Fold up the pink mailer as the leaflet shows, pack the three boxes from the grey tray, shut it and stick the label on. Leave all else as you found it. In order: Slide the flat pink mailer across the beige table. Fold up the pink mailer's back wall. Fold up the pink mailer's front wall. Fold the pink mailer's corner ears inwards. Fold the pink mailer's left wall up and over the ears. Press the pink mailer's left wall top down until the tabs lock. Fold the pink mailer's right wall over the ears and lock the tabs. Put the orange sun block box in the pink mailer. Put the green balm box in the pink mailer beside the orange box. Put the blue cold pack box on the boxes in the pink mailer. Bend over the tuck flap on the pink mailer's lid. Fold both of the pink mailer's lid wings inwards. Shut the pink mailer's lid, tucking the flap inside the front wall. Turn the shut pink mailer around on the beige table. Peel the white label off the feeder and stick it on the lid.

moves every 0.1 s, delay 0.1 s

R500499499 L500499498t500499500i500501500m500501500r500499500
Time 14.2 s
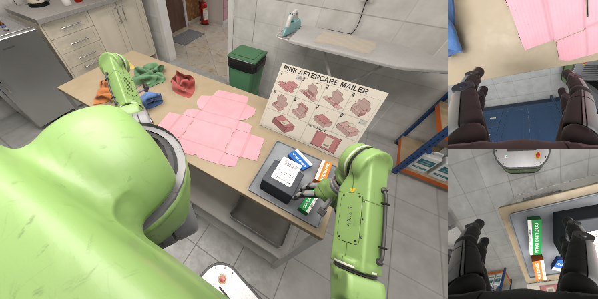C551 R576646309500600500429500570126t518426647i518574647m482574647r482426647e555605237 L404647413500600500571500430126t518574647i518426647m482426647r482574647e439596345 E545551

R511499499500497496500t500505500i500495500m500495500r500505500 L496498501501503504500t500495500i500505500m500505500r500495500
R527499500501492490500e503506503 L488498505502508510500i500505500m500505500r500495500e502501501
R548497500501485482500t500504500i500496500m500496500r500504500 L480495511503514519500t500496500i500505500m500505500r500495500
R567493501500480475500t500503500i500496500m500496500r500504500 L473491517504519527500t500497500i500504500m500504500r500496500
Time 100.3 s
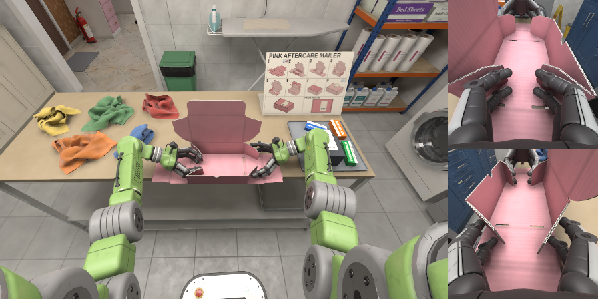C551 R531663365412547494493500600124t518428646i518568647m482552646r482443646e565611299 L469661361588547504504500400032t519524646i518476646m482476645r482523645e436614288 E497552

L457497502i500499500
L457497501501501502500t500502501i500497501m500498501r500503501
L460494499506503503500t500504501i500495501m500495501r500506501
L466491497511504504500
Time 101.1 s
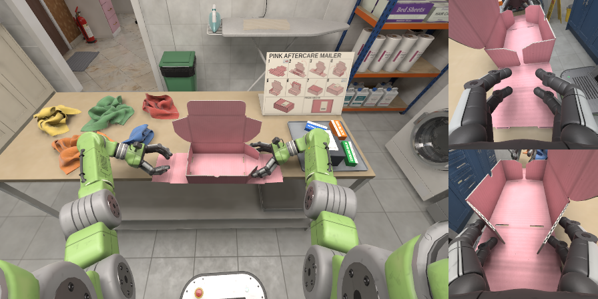C551 R531663365412547494493500600124t518428646i518568647m482552646r482443646e565611298 L442656360585552508496521402039t519528647i518473646m482473647r482528646e425609289 E497552

L487493492518503502500
L487495492518504502500
L486497491517504502500
L486499490518504503500
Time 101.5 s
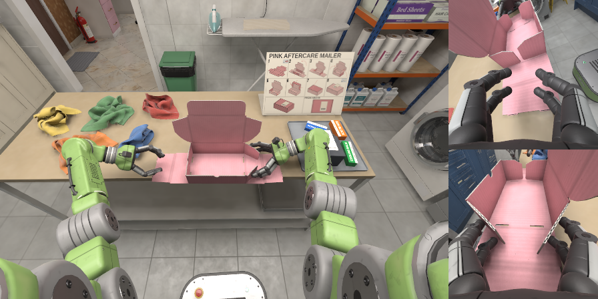C551 R531663365412547494493500600123t518428646i518568647m482552646r482443646e565611299 L436653357584552518490547412039t519528647i518473646m482472646r482528646e425612282 E497552

L487502488518504502500
L487505487518504502500
L487509486517504502500
L487511486518504503500
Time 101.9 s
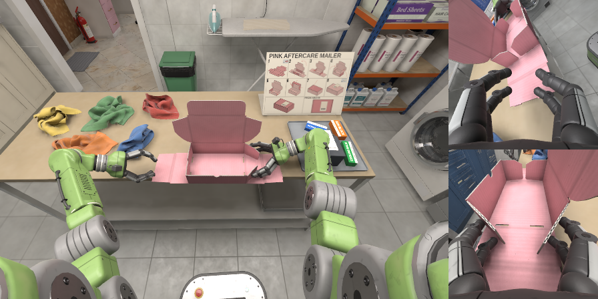C551 R531663365412547494493500600123t518428646i518568647m482552646r482443646e565611299 L429654352583548528482570431039t519528647i518473646m482472646r482528646e425618274 E497552

L486513486518504503500
L487514485518504502500
L487515485518504502500
L487516485517503502500
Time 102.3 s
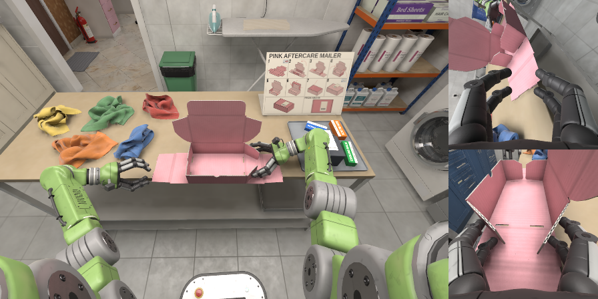C551 R531663366412547494493500600123t518428646i518568647m482552646r482443646e565611299 L424659347583544534477583450039t519528647i518473646m482472646r482528646e424622270 E497552

L487518485517503502500
L487522487518504502500
L489531492516504500500
L493539497513503498500
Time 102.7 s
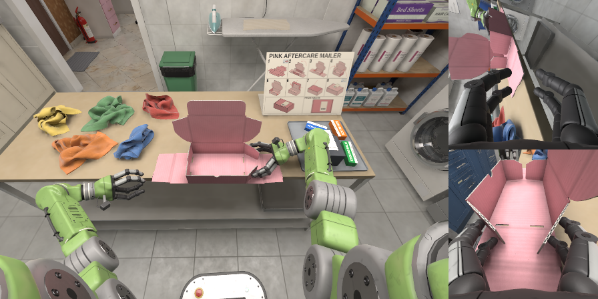C551 R531663366412547494493500600123t518428646i518568647m482552646r482444646e565611299 L417668341584535541472593478039t519528647i518473646m482472646r482528646e420628268 E497552

L500540501508502497500
L508535505504501497500
Re499506499 L520521504
L529507501
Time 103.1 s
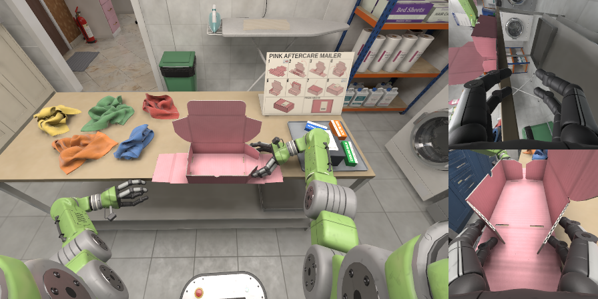C551 R531663365412547494493500600123t518428646i518568647m482552646r482443646e565611298 L419683341588525541477597490039t519528647i518473646m482472646r482528646e416630272 E497552

L534499499
L532497500500499500500
L520498500
hold
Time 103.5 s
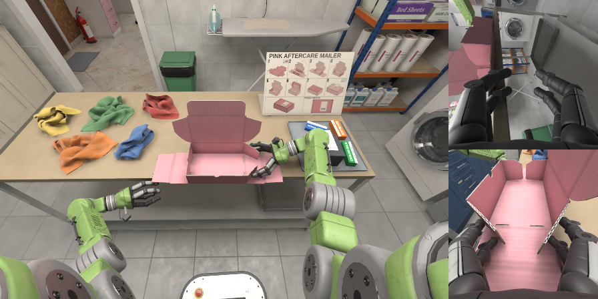C551 R531663366412547494493500600123t518428646i518568647m482553646r482444646e565612298 L430684342587526542476596489039t519528647i518473646m482472646r482528646e425634267 E497552

hold
hold
Re500500500 L504485500499503503500e506502496
L507470500497505506500e511500494
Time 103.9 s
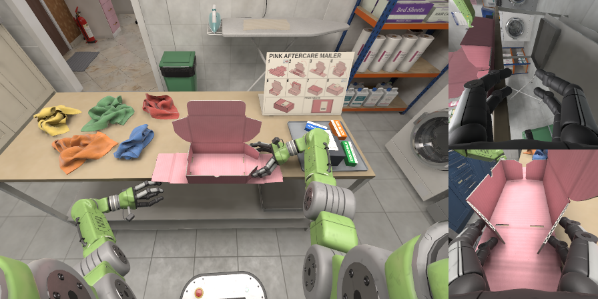C551 R531663365412547494493500600123t518428646i518568647m482552646r482444646e565612298 L432684342587526542477597489039t519528647i518473646m482472646r482528646e427634266 E497552

L508464500497505507500
L509465501498506506500
L510467503499509508500
L511469505501512510500
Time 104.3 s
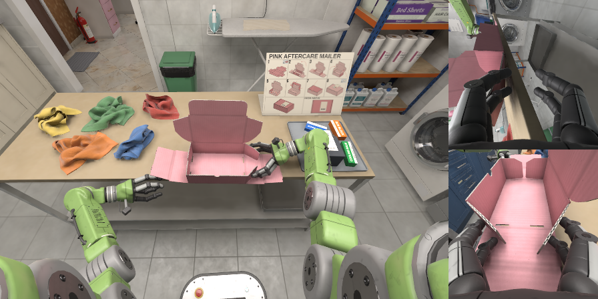C551 R531663366412547494493500600123t518429646i518568647m482553646r482444646e565612299 L435671342587535535467594487039t519528647i518473646m482472646r482528646e431634264 E497552

L512471506503513511500
L512474506505514511500
L511478506507514510500
L510482507509514508500m500498501
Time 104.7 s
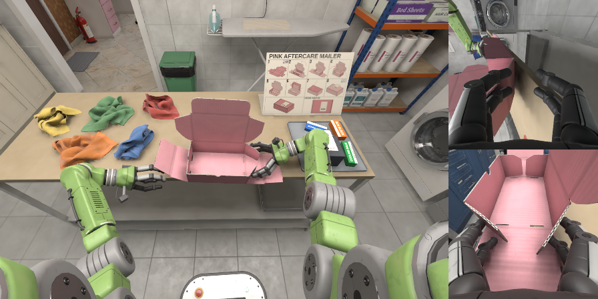C551 R531663366412547494493500600124t518429646i518568646m482552646r482444646e565612299 L440659343585548521451587498039t519528647i518473646m482473646r482528646e432629268 E497552

L510485514508511505500
L510488522505508504500
L513488526500504503500
L517486526496501503500m500498500
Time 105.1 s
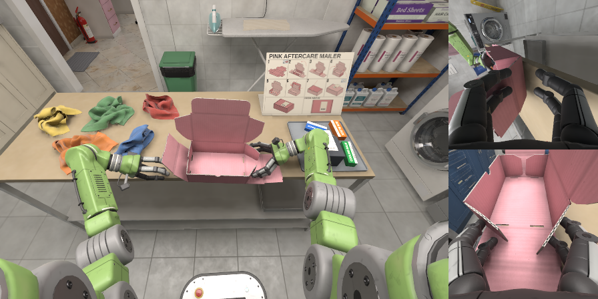C551 R531663366412547494493500600124t518429646i518569646m482552646r482444646e565612299 L444653349583554513444582516039t519528647i518473646m482473647r482528646e431624275 E497552

L522486521491498503500
L526487517489497504500
L531490512489497506500
L533494507490498509500
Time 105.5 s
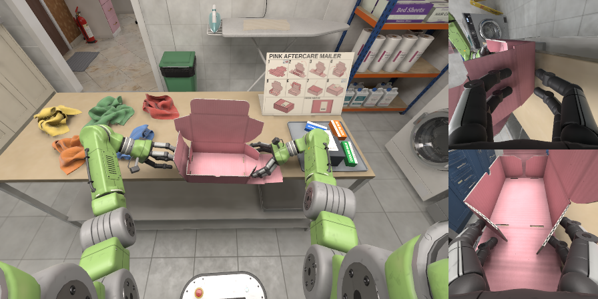C551 R531663365412547494493500600124t518429646i518569646m482552646r482444646e565612298 L452648358580559507441580506039t519528647i518473646m482473647r482528646e433619284 E497552

L529498503494500513500
L522501501498501517500i500498501
L517504501500501518500
Re500500501 L513506500500501519500i500496501m500497501e516504502
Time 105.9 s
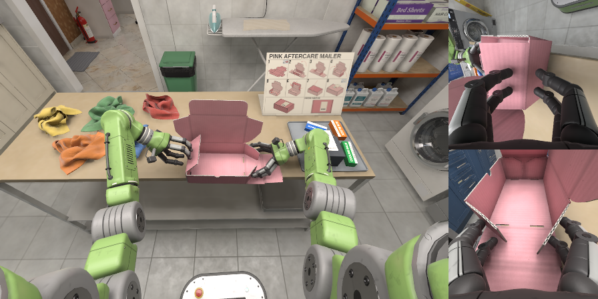C551 R531663365412547494493500600123t518429646i518568647m482553646r482444646e565612298 L465647361566575501425566499037t519528647i518474646m482473646r482528646e441617287 E497552

L509510499500501519500i500496501m500497500
L506515499500500519500i500496501m500498500
L505516499500500519500m500499500
L505515499500500519500i500497501m500502500
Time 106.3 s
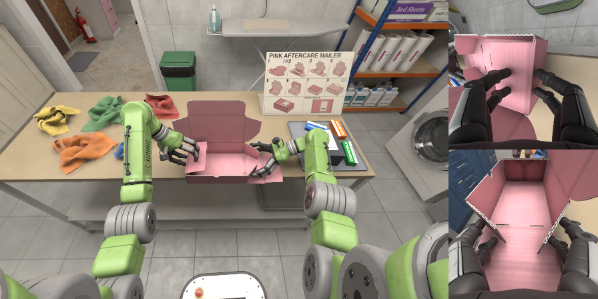C551 R531662365412547494493500600123t518429646i518568647m482553646r482444646e565611299 L467650361546589500411546499040t519528647i518472646m482470647r482528646e446618287 E497552

L504514499500500519500
L504515500500500519500i500500501
L503518500500500519500i500502500m500502500e516503500
Re500506499 L503519499500500518500e509500499
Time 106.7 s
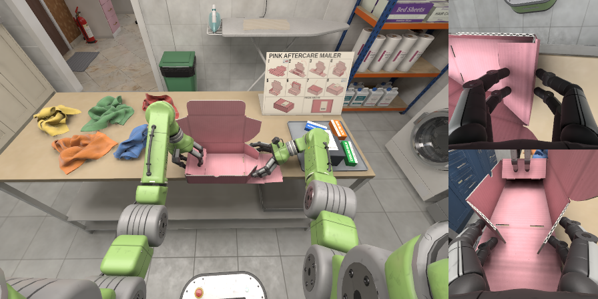C551 R530663365412547494493500600123t518429646i518568647m482553646r482444646e565611299 L468656361520598500402520499043t519528647i518469647m482471647r482528646e453619288 E497552

L501513499500500512500i500503499m500502500
L500505499
Li500502499
L499501499
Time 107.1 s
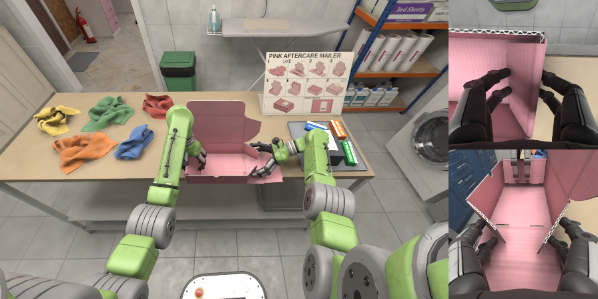C551 R530663365412547494493500600123t518429646i518568647m482552646r482444646e564612298 L468661361503600500400503499041t519528647i518472647m482472646r482528646e457620287 E497552

Li500501500r500497500
L496501500500500502500m500500501r500492500
L493501501500500503500i500500501r500488500
L493501501500500503500i500501500m500501500r500488500
